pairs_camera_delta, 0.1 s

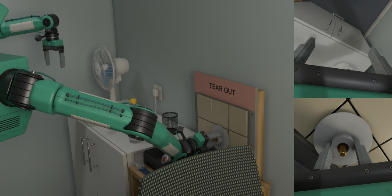R 303 179 1793, 87 -18 45, 18 -74 -65, 44. L -456 -169 2048, 6 96 28, -75 -14 65, 110. Base. Camera 822, -6 -96 -28

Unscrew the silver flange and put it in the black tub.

R: position x=-2 y=-1 z=-1 rotation rx=-25.1 ry=+5.9 rz=-13.4 grip=-10 | L: position x=-1 y=+0 z=+0 rotation rx=+0.0 ry=+0.0 rz=-0.1 | base forward=+0 left=+0 turn_left=+0.0
